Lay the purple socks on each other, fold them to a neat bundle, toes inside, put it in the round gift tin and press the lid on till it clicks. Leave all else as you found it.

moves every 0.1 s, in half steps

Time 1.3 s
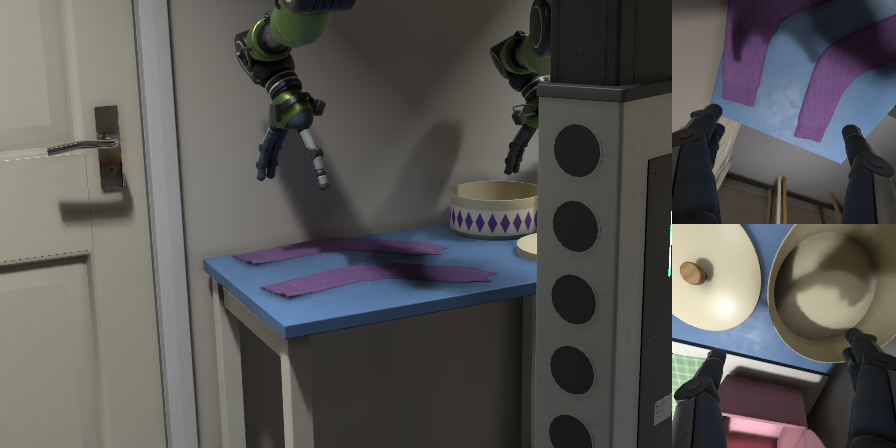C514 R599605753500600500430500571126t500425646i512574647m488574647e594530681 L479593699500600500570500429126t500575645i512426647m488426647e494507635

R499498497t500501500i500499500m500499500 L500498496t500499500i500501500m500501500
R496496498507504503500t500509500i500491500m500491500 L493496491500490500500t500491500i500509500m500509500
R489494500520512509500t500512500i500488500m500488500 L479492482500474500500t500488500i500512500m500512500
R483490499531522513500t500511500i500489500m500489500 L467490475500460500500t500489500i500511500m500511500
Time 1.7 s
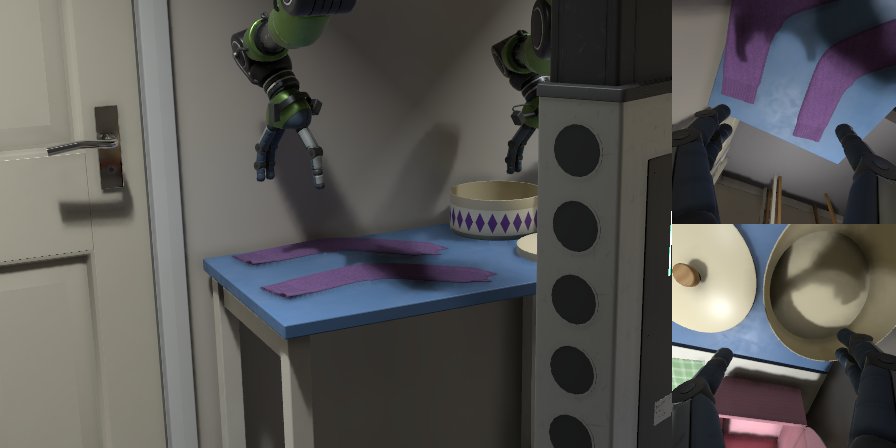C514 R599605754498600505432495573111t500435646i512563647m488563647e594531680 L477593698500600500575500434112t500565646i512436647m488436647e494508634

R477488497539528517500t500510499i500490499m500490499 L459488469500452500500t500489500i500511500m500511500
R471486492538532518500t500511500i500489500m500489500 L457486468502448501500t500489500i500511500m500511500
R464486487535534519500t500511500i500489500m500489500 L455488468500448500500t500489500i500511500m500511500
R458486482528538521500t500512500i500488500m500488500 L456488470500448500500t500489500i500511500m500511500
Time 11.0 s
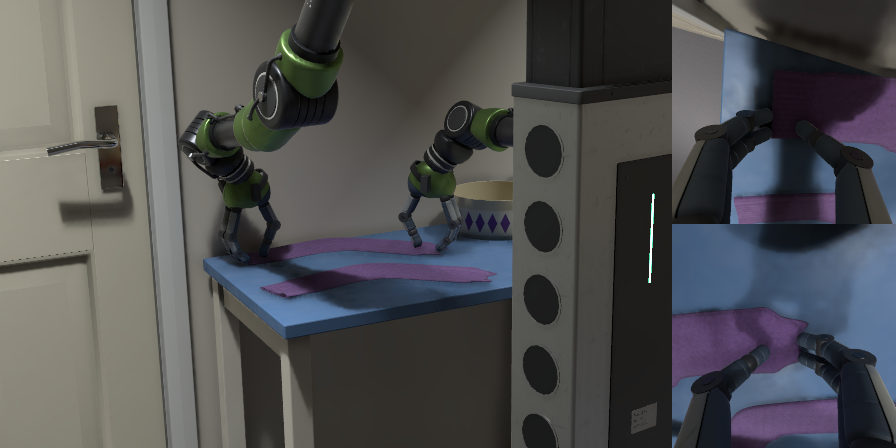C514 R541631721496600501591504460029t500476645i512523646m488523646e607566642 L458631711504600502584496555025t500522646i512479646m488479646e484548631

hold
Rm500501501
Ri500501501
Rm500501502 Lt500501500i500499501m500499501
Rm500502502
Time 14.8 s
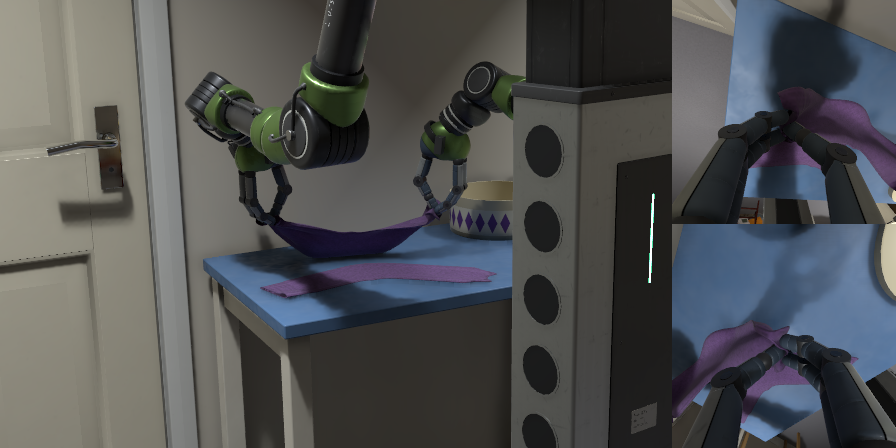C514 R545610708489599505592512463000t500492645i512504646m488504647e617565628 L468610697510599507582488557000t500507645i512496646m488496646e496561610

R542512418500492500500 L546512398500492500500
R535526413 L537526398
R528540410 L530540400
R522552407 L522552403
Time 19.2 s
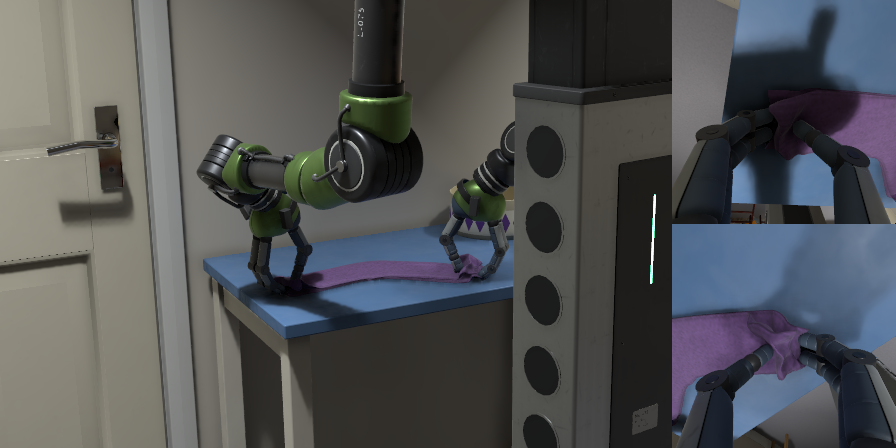C514 R554631678488599505593513466026t500480646i512523646m488524646e638556613 L475631667511599509579485560020t500518646i512481646m488481646e511566587

R492508503504500511500t500505500i500495500m500495500 L508508506506500492500t500495500i500504501m500504501
R492508503504500511500t500505500i500496500m500496500 L508508506t500495500i500504501
R490508502t500505500i500496501m500496501 L508508506502500494500t500495500m500503501
R490508502501500507500t500505500i500497501m500497501 L509508504t500494500i500504501m500504501
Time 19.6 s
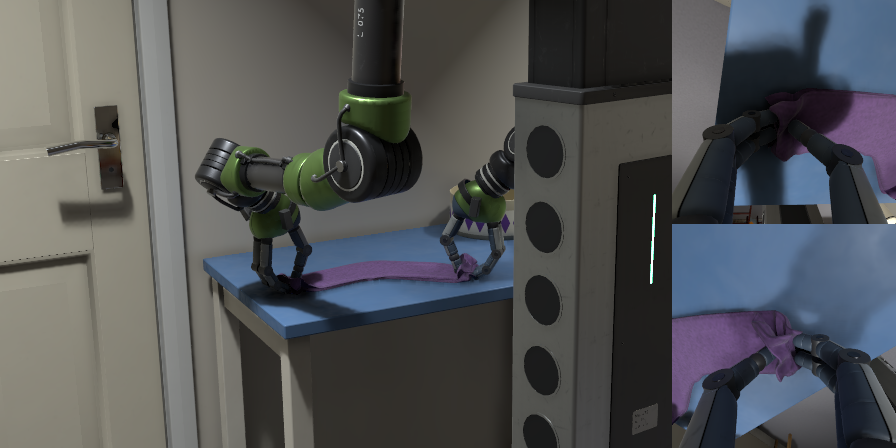C514 R553631678483598506592518466014t500486646i512517646m488518646e638556612 L476631668515598512578481559010t500513646i512486646m488485646e510566587

R490508502t500505500i500497501m500497501 L509508504t500494500i500504501
Rt500506500i500496501m500496501 Lt500494499i500504500m500504500
R495508502t500506500i500496501 Lt500493499i500505500m500505500
R496508500t500506500i500496501m500496501 Lt500498499i500505500
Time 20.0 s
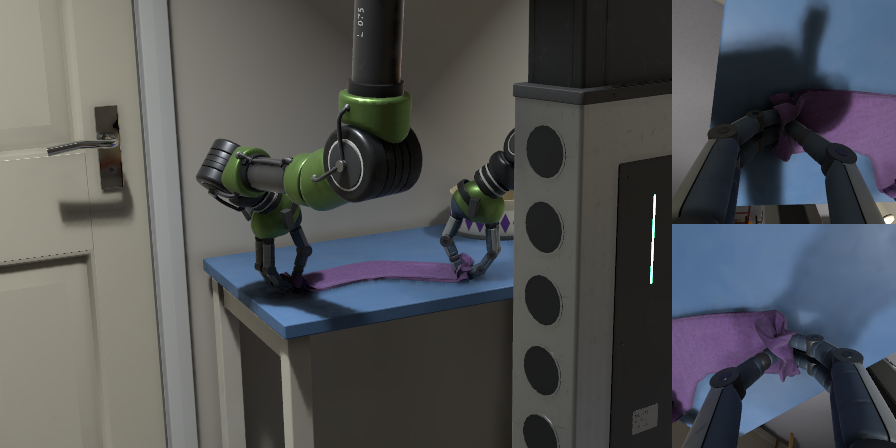C514 R552631679481598507592520466005t500491646i512513646m488514646e638556612 L477631668515598512578481559003t500509646i512489647m488489647e510566587

Rt500507499i500495500m500496500 Li500505500m500505500
Rt500502499i500495500m500495500 Li500506500m500506500
R498506499501498498500i500494500m500494500 Li500506500
R497490501500494496500i500494500 Li500506499m500506499
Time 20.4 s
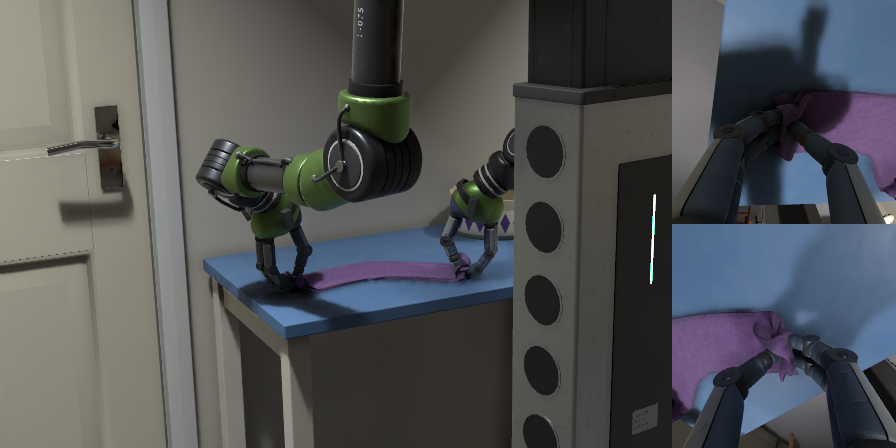C514 R552631679481598507592520466001t500492646i512510647m488511647e638556612 L477631668515598512578480559002t500511647i512492647m488492647e510566587

R490468502497490492500i500493499m500494499 Lt500497499i500502499m500507499
R474442511495484487500i500492499m500493499
R457424519494480482500i500492499m500493499 Li500503499m500502499
R437420530494478478500m500493499 Lt500486494i500510496m500509496
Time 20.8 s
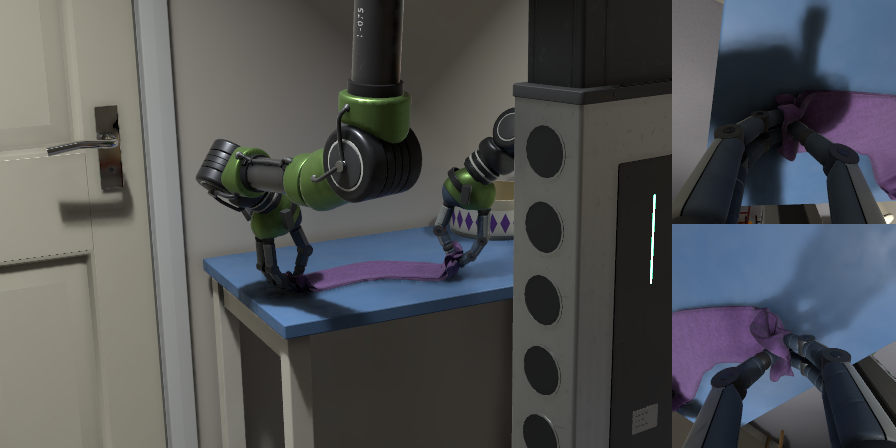C514 R549624680486599504595514473000t500490647i512506649m488507648e636558616 L477631668516598512578480559001t500511647i512493647m488494647e510566587

R421428538494476473500t500505498i500495497m500497498 Lt500477487i500518491m500516491
R402446536495476472500t500515493i500487494m500490495 Lt500471482i500523488m500522488
R389464531494476469500t500525486i500480489m500482490 Lm500521488
R381488514496476468500t500530482i500475486m500477488 Lt500473484
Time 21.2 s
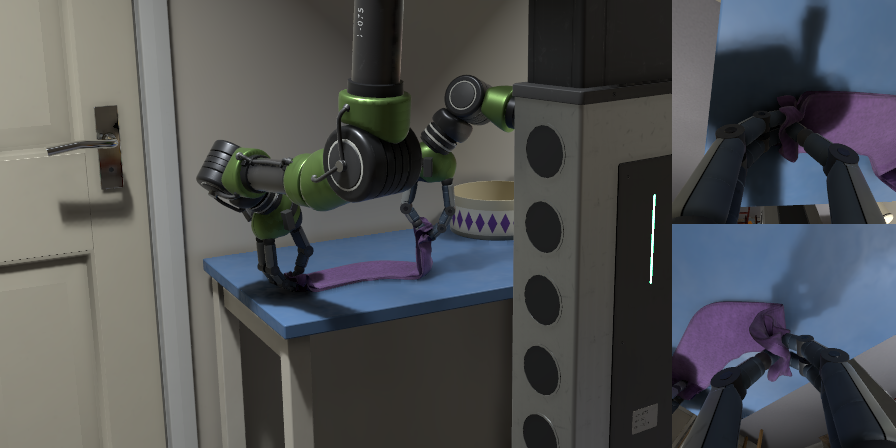C514 R535615686501600500599499485000t500491646i512505648m488506647e621565631 L477632668516598512578480559000t500509645i512495646m488495646e510566587

R379508503496476468500m500477488
R386530492498476469500
R399546492498478469500
R421554492499480471500
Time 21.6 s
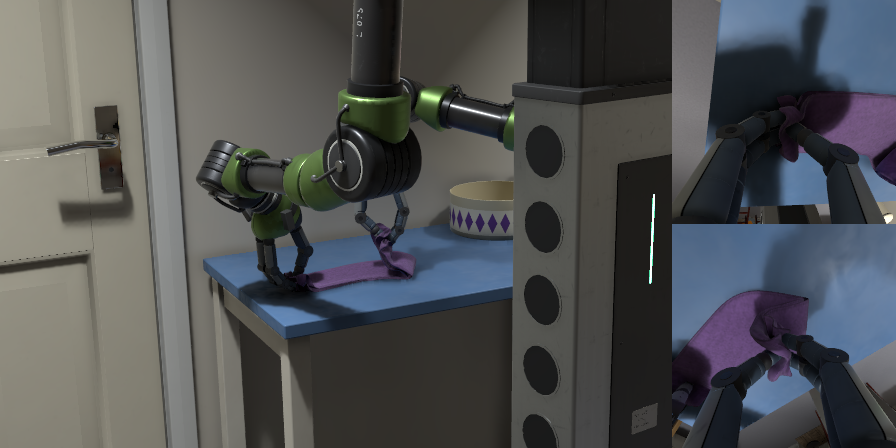C514 R517618686519598500598481498000t500492646i512505648m488506647e600566645 L477632668516598512578480559000t500509645i512495646m488495646e510566587

R443552495501484477500
R467536497500488485500
hold
hold
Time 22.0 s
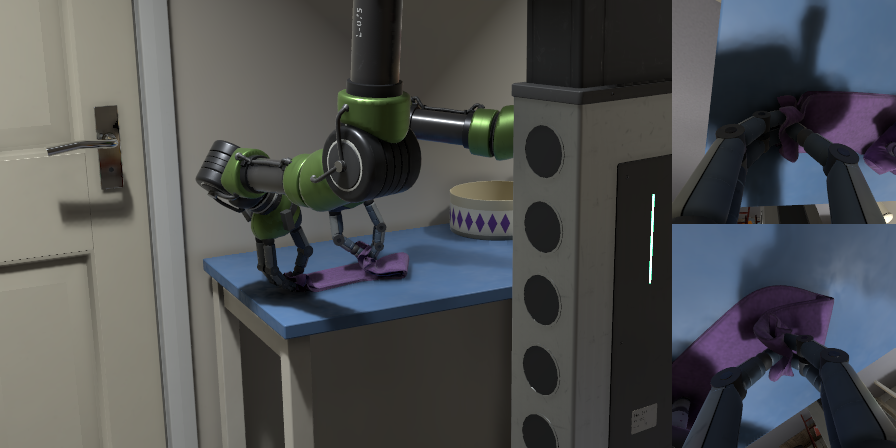C514 R510625685530595501595470506000t500492646i512505648m488506647e589564650 L477632668516598512578480559000t500509645i512495646m488495646e510566587

R501502498
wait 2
R501500498
hold
R498500499
hold
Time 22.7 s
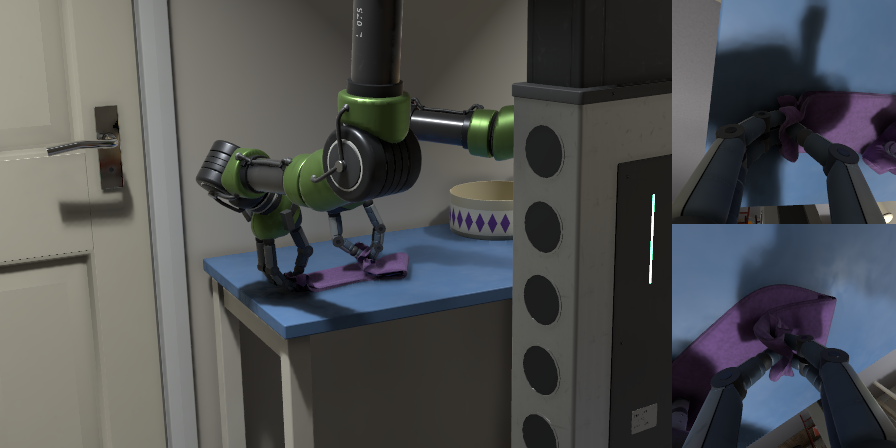C514 R510625685530595501595470506000t500492646i512505648m488506647e589564650 L477632668516598512578480559000t500509645i512495646m488495646e510566587

hold
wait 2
Rt500525485i500479488m500480489
Rt500512493i500492494m500493495
Rt500495499i500507498m500507499
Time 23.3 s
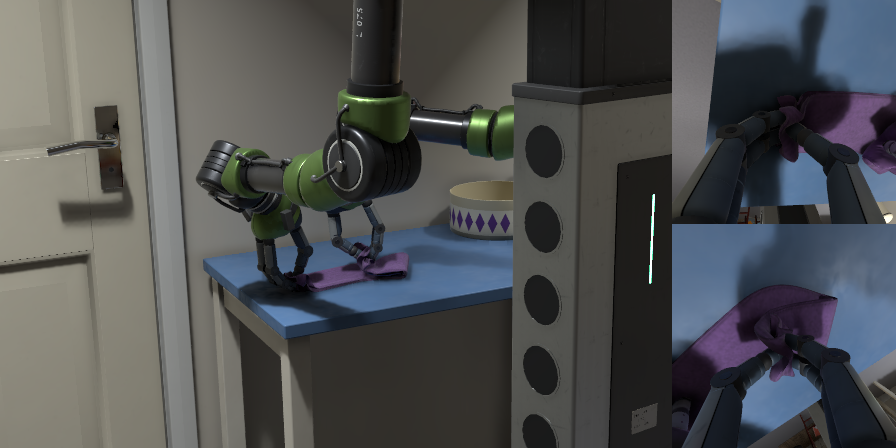C514 R510626685530595501595470506000t500492645i512506647m488507647e588564650 L477632668516598512578480559000t500509645i512495646m488495646e510566587

Rt500489500i500512499m500512500
Rt500487501i500513499m500513500
Rm500509500
Rt500497500i500504500m500503500
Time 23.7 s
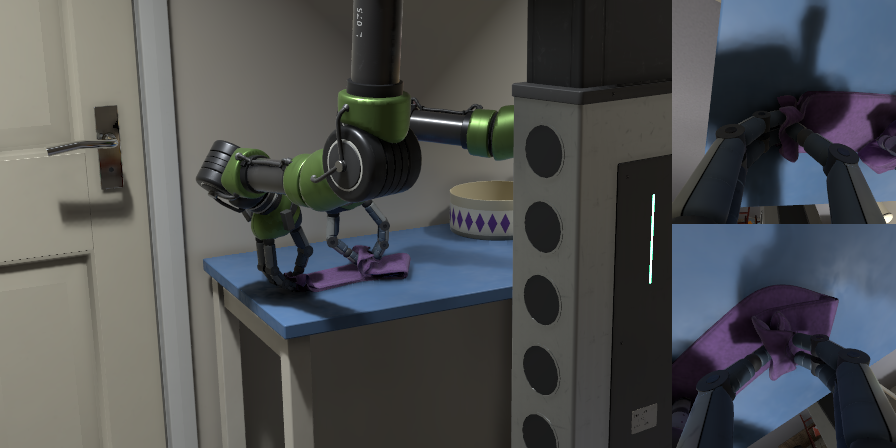C514 R510626685530595501595470506021t500480645i512519646m488519646e588564650 L477632668516598512578480559000t500509645i512495646m488495646e510566587

hold
R498492499t500501500
R494480499501500503500i500499500
R495464502500500504500
R502450505501498507500
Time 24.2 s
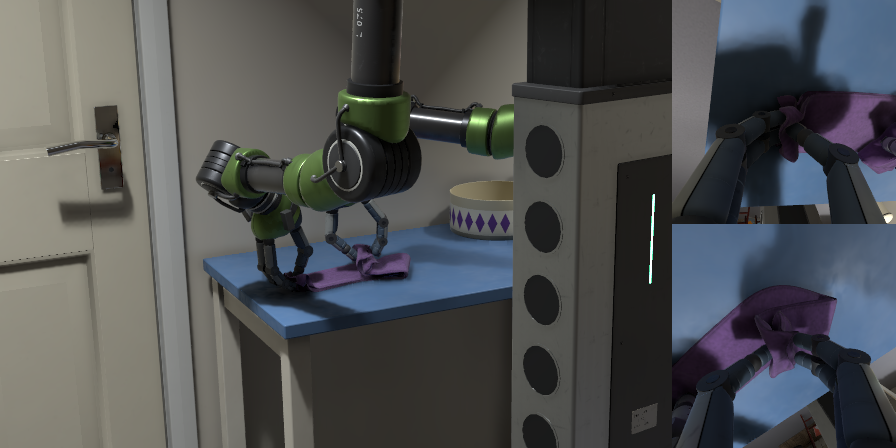C514 R509623685529596502596471506021t500480645i512518646m488518646e588564650 L477632668516598512578480559000t500509645i512495646m488495646e510566587

R528446512503492508500 L503496499498504504500
R562452522507484509500 L504478500495508507500
R595462532509476510500 L511456505493514512500
R619470538511470511500 L520434513488518517500
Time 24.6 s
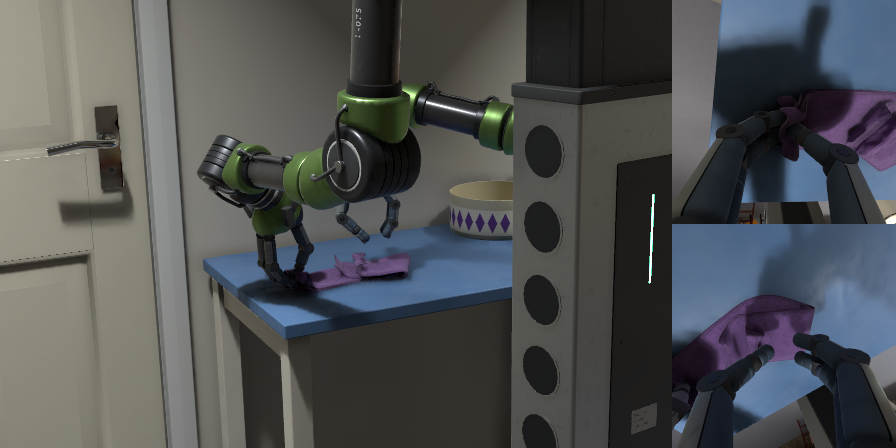C514 R516616689524597506596476512020t500481645i512518646m488518646e596566647 L477629668514599510581483557000t500509645i512495646m488495646e510566587

R628474542512466512500 L533420525486524522500
R632476541512466512500 L545416541484526528500
R632476543512466514500 L557422555482528532500
R632476543510466513500 L566434563483528534500
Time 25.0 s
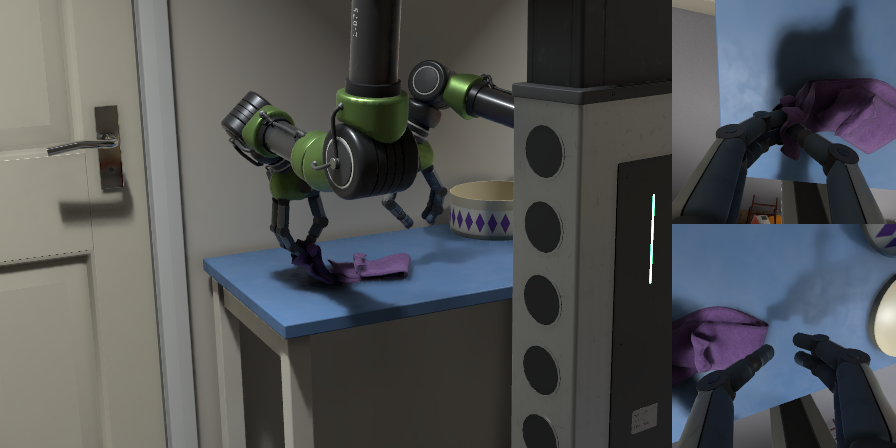C514 R536612695515598515594481528020t500481645i512518646m488518646e611566639 L483617674501600501589499546000t500509645i512495646m488495646e510566590

R632476543510468513500 L579448564485528535500
R632476543509468515500 L590462558487526536500
R632478541509468515500 L600476547487526536500
R632478541509468515500 L606492532489526537500
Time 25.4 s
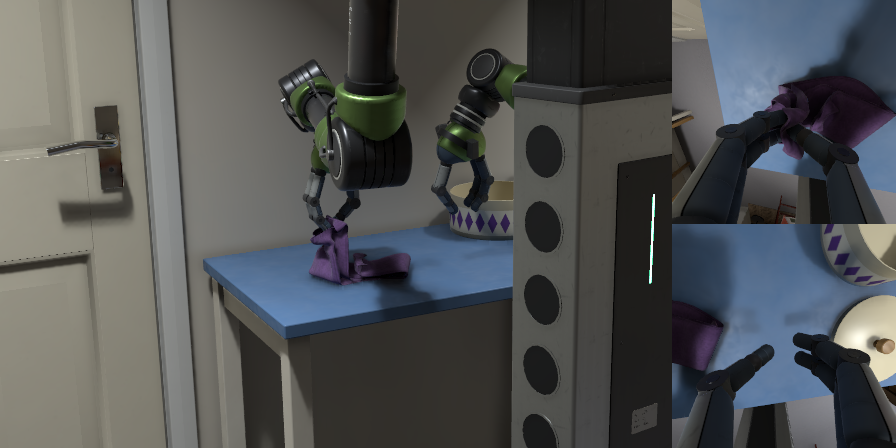C514 R556608703503598521589488544020t500481645i512518646m488518646e617565627 L496610683480598493593521532000t500508645i512495646m488495646e510565598

R626478541509468515500 L607506520490526539500
R618478540507470514500 L605522510490524539500
R594484529506476511500 L599534503492524538500
R559490519 L589544501494524539500
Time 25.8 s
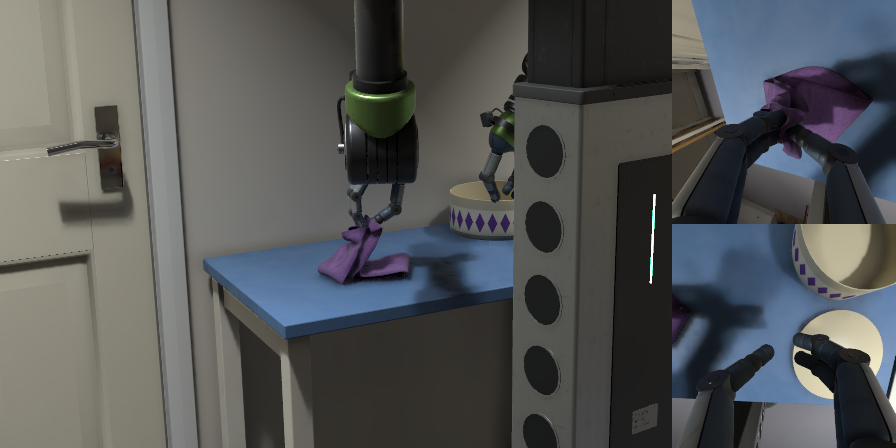C514 R575605709491596525582493557020t500481645i512518646m488518646e611564622 L512612686459591492589542517000t500508645i512495646m488495646e515565602

L576550500495524537500
L561550500497520533500
L542540498499516523500
L522524499
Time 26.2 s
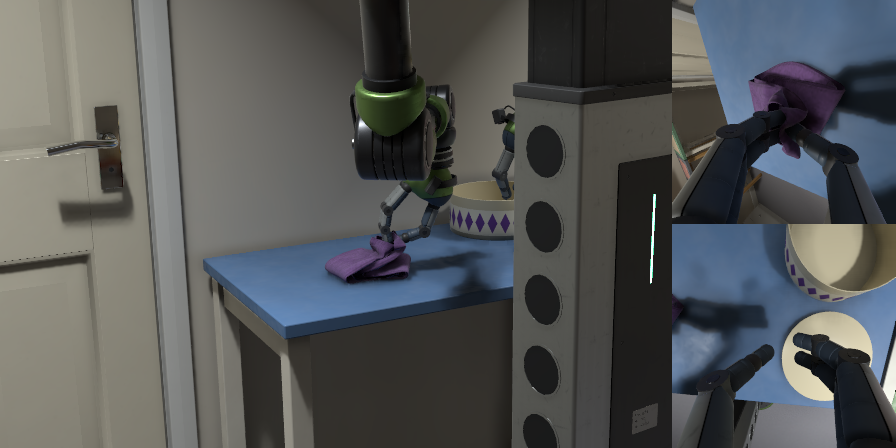C514 R579604710489596526580493560020t500481645i512518646m488518646e610564622 L522620686442581495581559506000t500508645i512495646m488495646e519564604

L510512498500504504500
hold
hold
L499498497500500500500
hold
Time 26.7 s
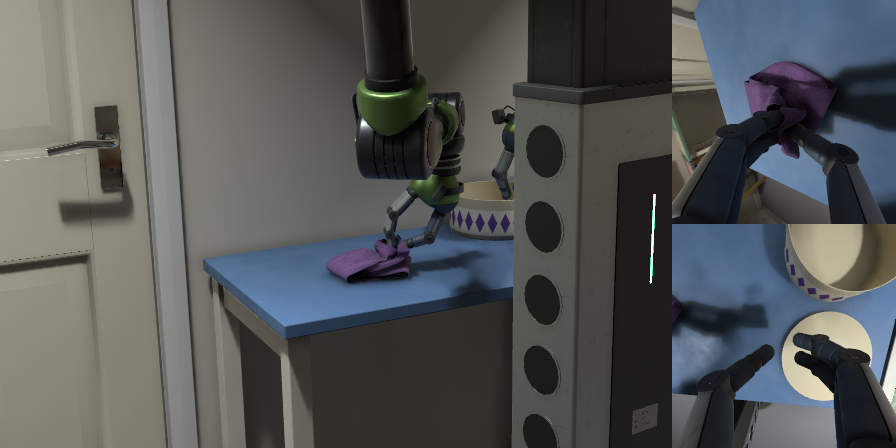C514 R578604710489596525580493560020t500481645i512518646m488518646e610564622 L523621686440580496580560505000t500508645i512495646m488495646e519564604

hold
hold
hold
L501500498
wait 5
Rt500493500i500507500m500507500 Lt500476486i500519490m500519490
Rt500484500i500516500m500515500 Lt500487493i500509495m500509495
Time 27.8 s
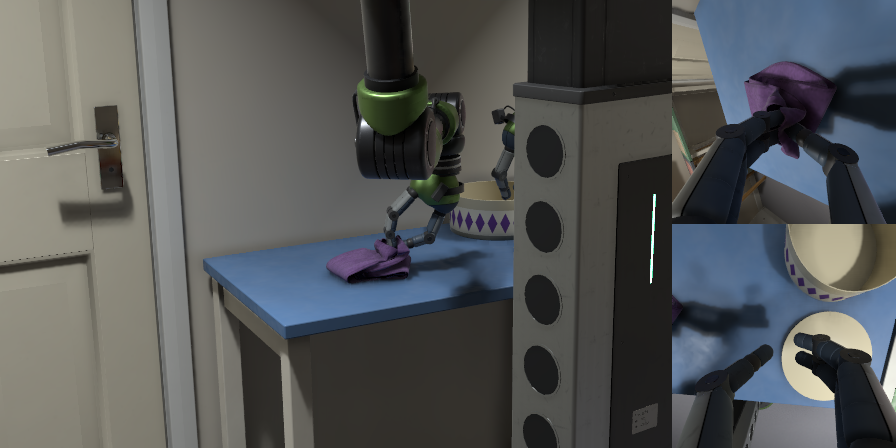C514 R578604710489596525580493559027t500477646i512521646m488521647e610564622 L523621686440580496580560505000t500508645i512495646m488495646e519564604

Rt500477500i500523500m500523500 Lt500503499i500495499m500494499
Rt500474500i500527500m500527500 Lt500511501i500488500m500487500
Rt500473500i500528500m500528500 Lt500512501i500487500m500487500
Rt500474500i500527500m500524500 Lt500510502i500489501m500490501
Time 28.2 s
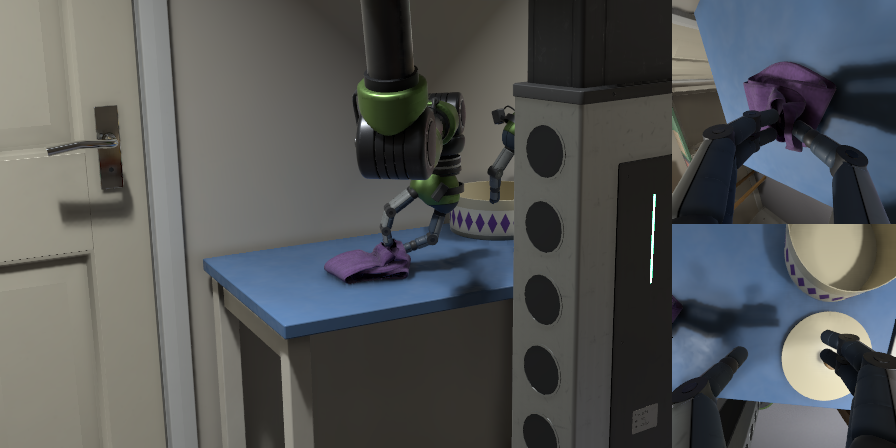C514 R578604710489596525580493559089t500446646i512552647m488552647e610564622 L523621686440580496580560505017t500518645i512484646m488484646e519564604

Rt500476500i500521501m500521501 Lt500504501i500496501m500496501
Rm500513500 Lt500501500i500499500
Rt500491499i500510499m500511499 Lt500499500i500501500
Lm500501500
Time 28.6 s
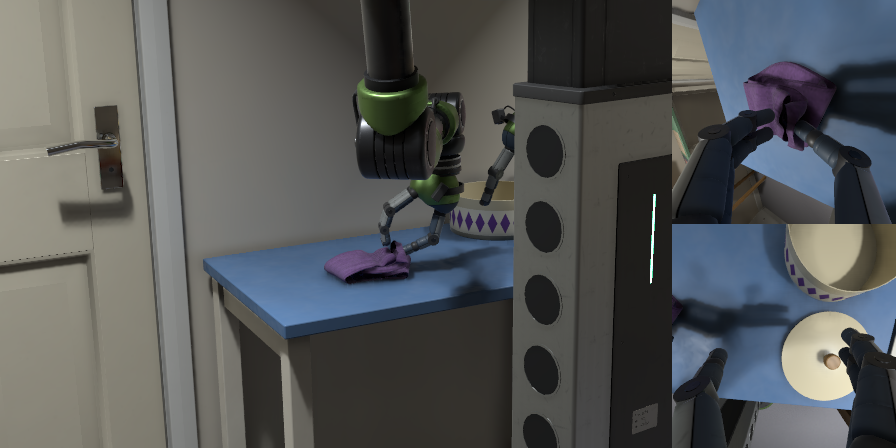C514 R578604710489596525580493559126t500426646i512571647m488571647e610564622 L523621686440580496580560505021t500520646i512482647m488481647e519564604

Ri500504499
Rt500499500
Rm500501500 L501494498
L505480498500500496500
R490500493500496500500 L504464500501500492500
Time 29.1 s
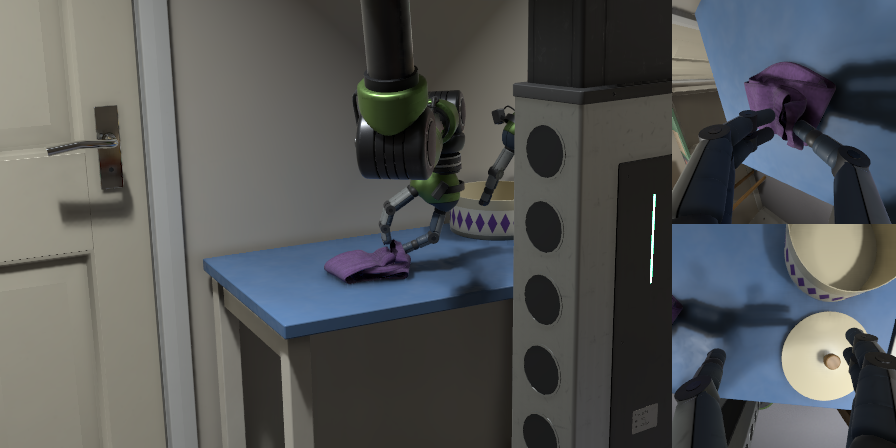C514 R578604710489596525580493560126t500425646i512574646m488574647e610564622 L524620686440580496580560504020t500519646i512482647m488482647e519564604

R463504484501486498500 L492446503502500486500
R430510475499472497500 L464442508503502482500
R402514465499462497500 L424452515508502477500
R385516459499454497500 L387466521509504473500
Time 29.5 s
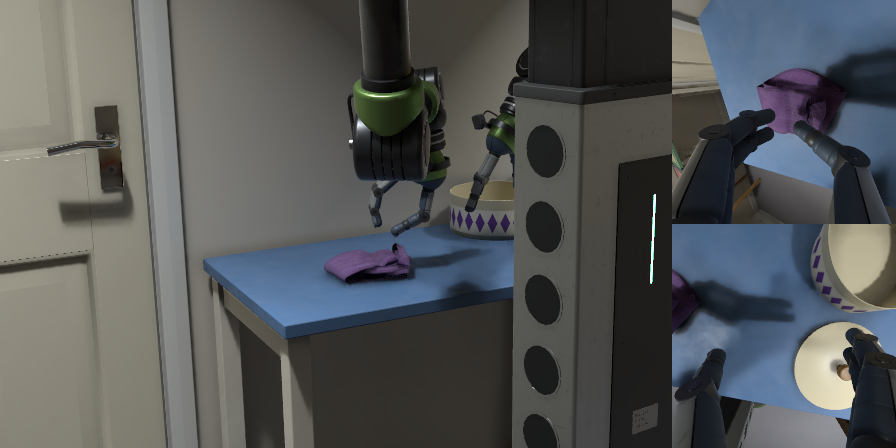C514 R568606707487596523571492570126t500425646i512574646m488574647e612565624 L518612688449586499586551505020t500519646i512482647m488482647e518564603

R376516455499450497500 L363476524512504472500
R372518454499448497500 L352478526512504472500
R372518454499448497500 L350480525512504472500
R372518454499448497500 L350480525513504471500
